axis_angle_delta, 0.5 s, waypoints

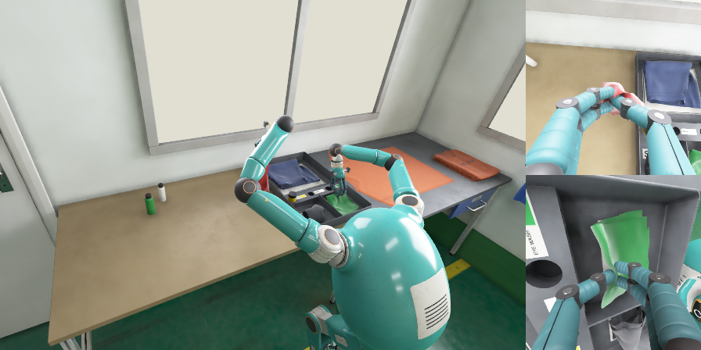R 444 -190 860, -38 0 -93, -93 1 38, 0, tips 0 -5 142, 12 9 145, -12 8 145. L 604 207 1118, 61 0 -79, 1 -100 0, 0, tips 0 5 142, 12 -7 144, -12 -6 144. Base. Camera -354 797 1727, 70 -45 -55, -49 -87 8

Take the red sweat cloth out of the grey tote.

right position: 1.0 0.0 -2.3; rotation: -0.47 0.88 0.05 0.4; thumb: 0.0 1.6 -0.9; index: 0.0 -1.5 -0.7; middle: 0.0 -1.3 -0.6
left position: 0.0 0.0 0.0; thumb: 0.0 -1.5 -0.9; index: 0.0 1.2 -0.6; middle: 0.0 1.2 -0.6
